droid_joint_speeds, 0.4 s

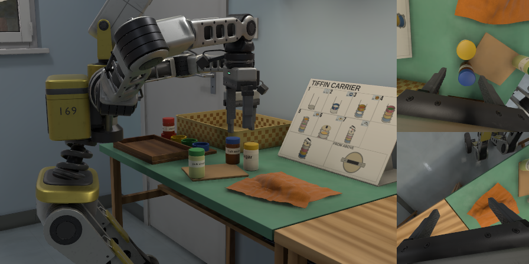R joints -6 115 26 118 -59 94 -144, 325 -334 237, 0 0 -100, 0 100 0, 110. L joints 96 24 -89 89 -84 94 -6, 464 70 129, 0 1 -100, -95 -32 0, 73. Torso joints 332. Base. Camera -35 -1438 446, 23 95 -20, 97 -23 -1

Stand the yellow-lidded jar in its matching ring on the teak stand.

[0.00, 0.00, 0.00, 0.00, 0.00, 0.00, 0.00, 0.00, -0.01, -0.38, -0.02, -0.42, -0.02, 0.00, 0.03, 0.34, 0.000, 0.000, 0.000, 0.000]
